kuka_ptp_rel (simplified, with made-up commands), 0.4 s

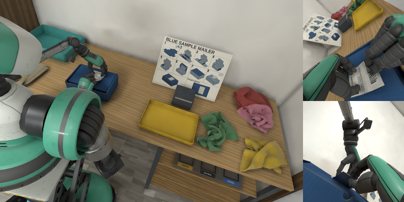R joints 7 16 -49 104 85 57 -84, 498 -38 109, 92 -11 -39, 39 -2 92, 0, tips 15 41 124, 24 54 125, 6 53 126, -10 42 58, -22 41 53. L joints 61 10 -48 68 67 -72 -47, 569 -46 94, 8 0 -100, -12 99 -1, 32, tips 11 -24 124, 21 -71 125, 4 -71 126, -12 -72 122, -28 -75 109. Torso joints 255. Base. Camera -229 -397 854, 67 1 -75, 17 -98 14

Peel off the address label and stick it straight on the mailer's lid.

L: PTP_REL {A1 -0.58, A2 0.61, A3 -0.05, A4 1.47, A5 -0.18, A6 -0.12, A7 0.68}
L: GRIP(34.5)
L: SET_thumb({thumb_x 2.9, thumb_y 1.1, thumb_z 0.7})
L: SET_index({index_x 0.9, index_y -0.9, index_z 0.1})
